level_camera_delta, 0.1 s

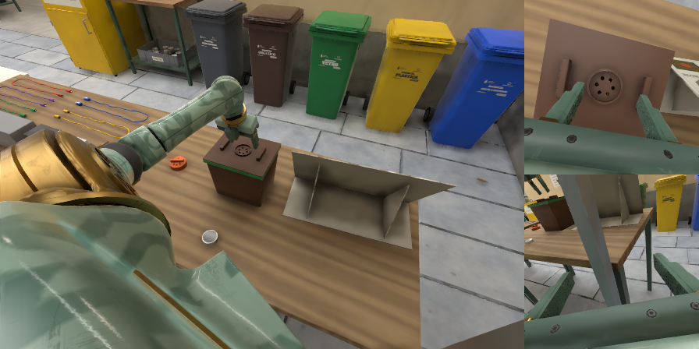R 381 647 -85, -8 15 99, 100 -2 8, 110. L -58 502 616, 13 94 31, 92 0 -38, 72. Base. Head 48 47. Camera 739, 0 73 69, 100 0 0

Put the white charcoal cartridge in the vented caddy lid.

R500500499 L507482452499495500500 B500500500
